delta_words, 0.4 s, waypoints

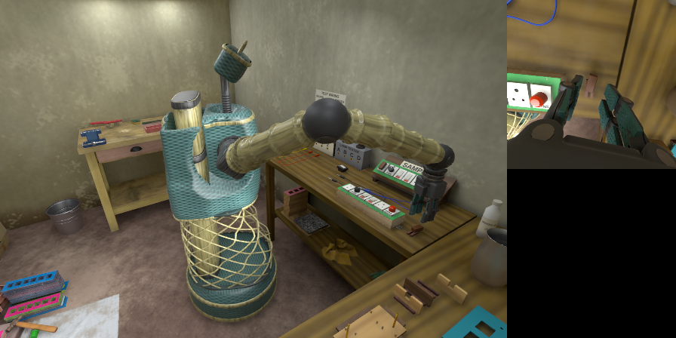R 603 617 825, 0 100 0, 31 0 -95, 40. Base. Camera 1444, -2 44 90, 100 4 0

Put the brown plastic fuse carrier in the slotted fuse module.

R down 55 away 1 tipaway 0 B500500500
